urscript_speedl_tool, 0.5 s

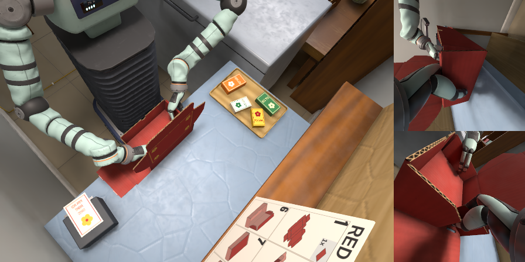R -102 887 224, 20 96 -17, 88 -11 46, 0, tips 11 33 104, 18 43 106, 4 41 105. L 18 874 390, 48 77 -43, 62 5 78, 10, tips 13 -33 104, 18 -56 106, 3 -54 103. Base. Camera 903, 9 93 36, 100 -9 0

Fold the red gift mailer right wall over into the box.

speedl(in_tool([0.000, 0.000, 0.000, 0.00, 0.00, 0.00]), a=5) # right
rq_move(255) # right
set_thumb([0.000, 0.000, 0.000]) # right
set_index([0.000, 0.000, 0.000]) # right
set_middle([0.000, 0.000, 0.000]) # right
speedl(in_tool([0.005, 0.001, 0.007, 0.00, 0.00, 0.00]), a=5) # left
rq_move(255) # left
set_thumb([0.001, -0.010, -0.008]) # left
set_index([0.000, 0.000, 0.000]) # left
set_middle([0.002, 0.012, -0.006]) # left
set_base([0.000, 0.000, 0.000])
